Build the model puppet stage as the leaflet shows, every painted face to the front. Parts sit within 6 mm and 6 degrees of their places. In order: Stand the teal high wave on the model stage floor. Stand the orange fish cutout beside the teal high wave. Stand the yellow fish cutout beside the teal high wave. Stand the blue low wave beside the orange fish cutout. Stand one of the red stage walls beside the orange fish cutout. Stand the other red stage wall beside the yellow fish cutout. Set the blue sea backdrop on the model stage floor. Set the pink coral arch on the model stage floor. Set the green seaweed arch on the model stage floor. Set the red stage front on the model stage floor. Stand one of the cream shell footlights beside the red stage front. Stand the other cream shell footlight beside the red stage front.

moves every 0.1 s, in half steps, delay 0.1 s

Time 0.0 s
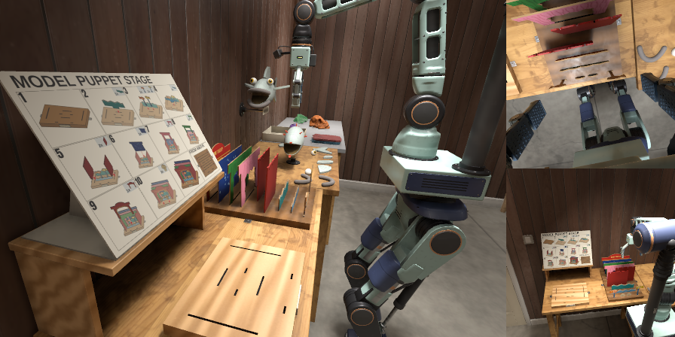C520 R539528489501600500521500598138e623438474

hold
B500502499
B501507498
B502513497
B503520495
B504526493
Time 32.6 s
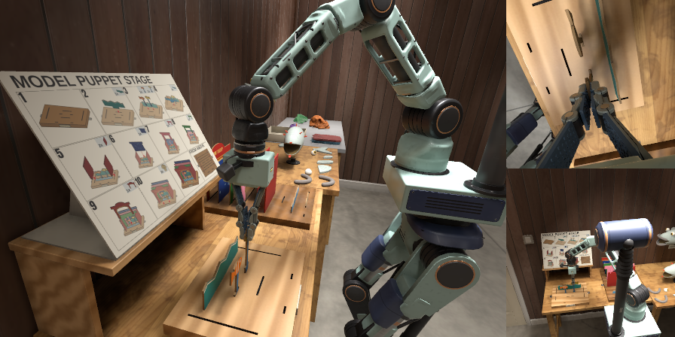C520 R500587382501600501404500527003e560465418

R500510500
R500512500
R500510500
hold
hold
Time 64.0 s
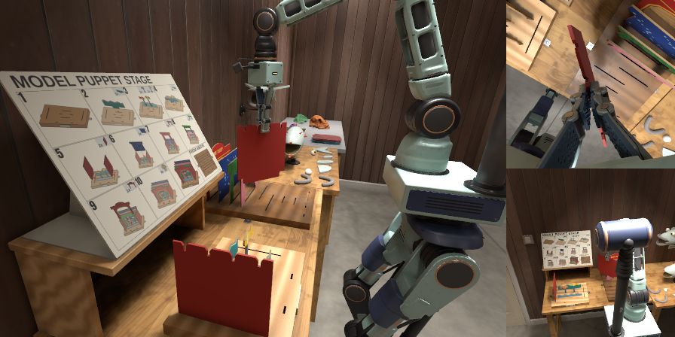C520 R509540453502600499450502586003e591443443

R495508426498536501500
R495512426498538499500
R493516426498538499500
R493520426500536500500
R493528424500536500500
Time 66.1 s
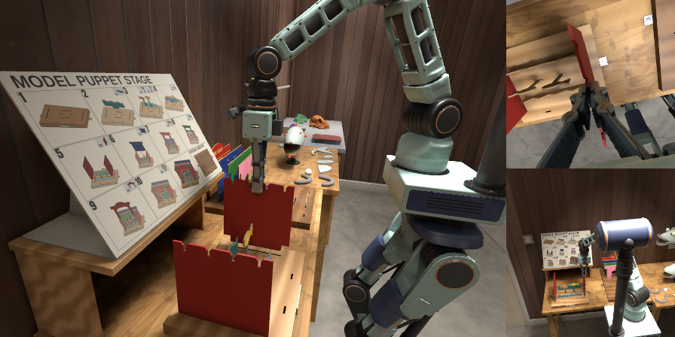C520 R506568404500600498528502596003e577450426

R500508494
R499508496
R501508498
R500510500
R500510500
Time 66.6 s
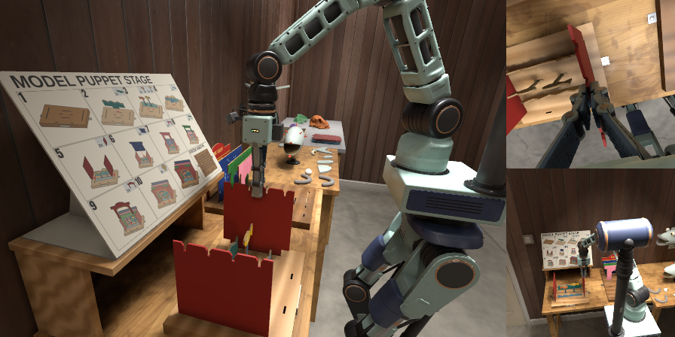C520 R506570403500600498528502596003e576451425

R500508500
R500510500
R500512500
R500512500
R500510500
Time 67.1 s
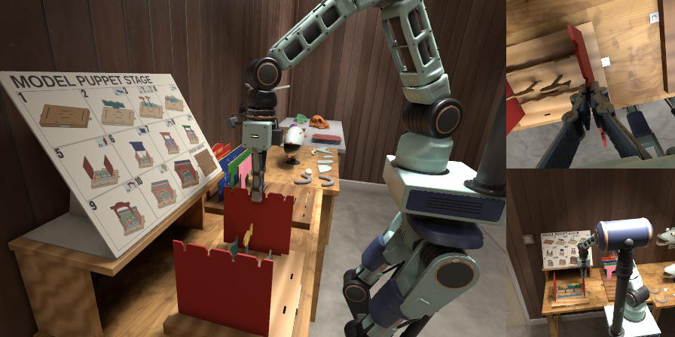C520 R506574403500600498528502596003e574452424

R500510500
R500508500
hold
R500502500
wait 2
R500502500502500499514
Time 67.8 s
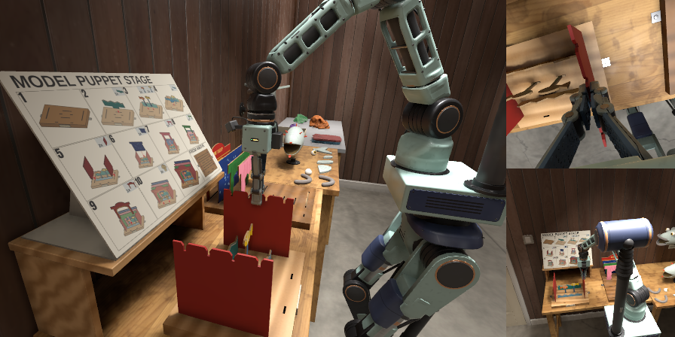C520 R506575403500600498527502596003e573452424

hold
R500502500500500500500
hold
R499494502
R500482500
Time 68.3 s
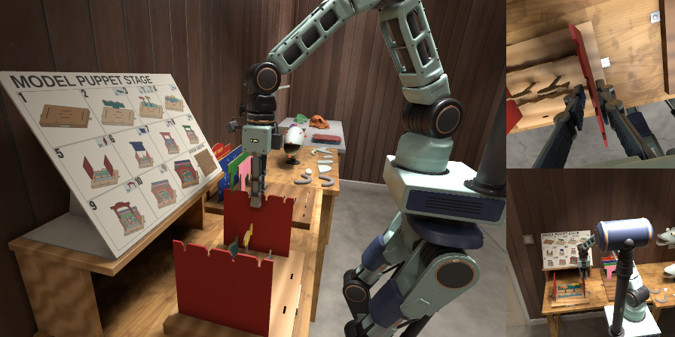C520 R506575403501600498527501596020e573453424

R499470502
R498458506
R495454519500498500500
R491458547500490500500
R487462573500482500500
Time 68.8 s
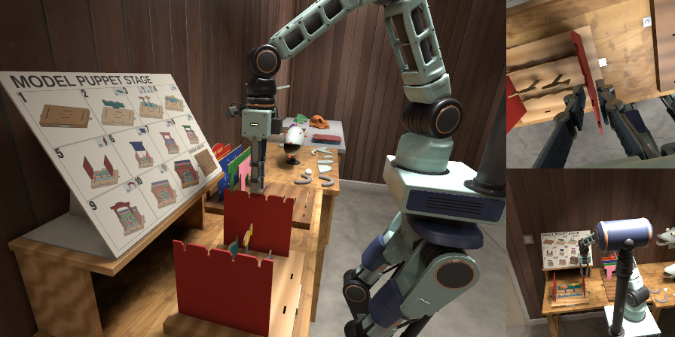C520 R505565408500600498524502597020e578449427

R485466587502472501500
R483466588502466501500
R484468583501464502500
R483472578501462502500
R484472574502462501500
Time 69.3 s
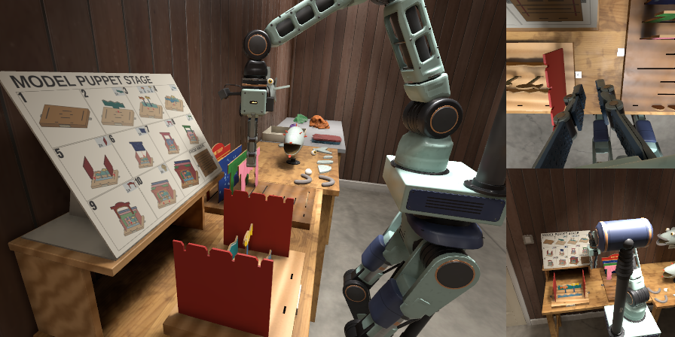C520 R501557428499600499498501600020e580448435

R485474571502462501500
R486476569504462501500
R484478568504462501500
R484480566502464501500
R484482566502464501500
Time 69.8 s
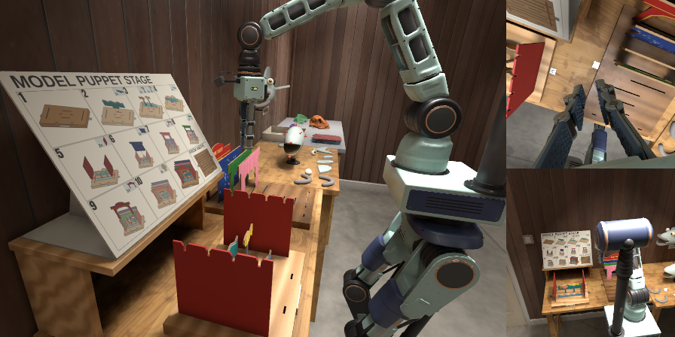C520 R497550447499600500463500593020e579448442

R485482564501464502500
R480484565501462502500
R480486567502462501500
R478492569502462501500
R476498568502464501500
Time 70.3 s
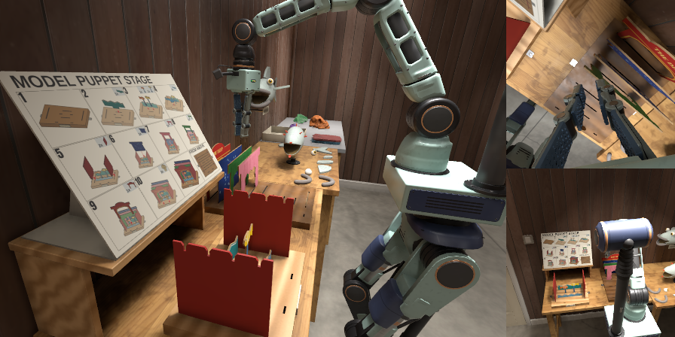C520 R491545467498600500431499572020e576451452

R473504569504464501500
R473512571504462501500
R472522573501462502500
R474534576501464502500
R478548575504466501500
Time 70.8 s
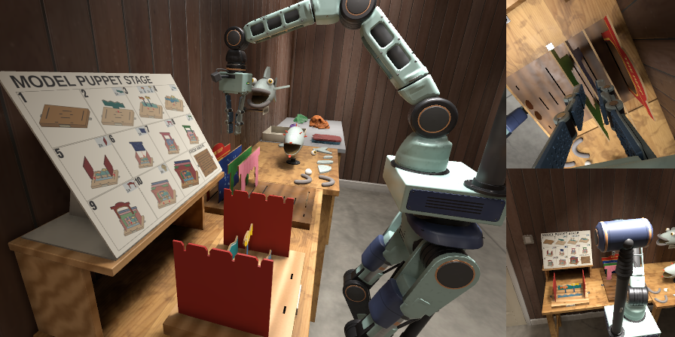C520 R485549485498600500412498547020e570458460

R483564562502468501500
R486568544501474502500
R494554523
R498534508
R500514500
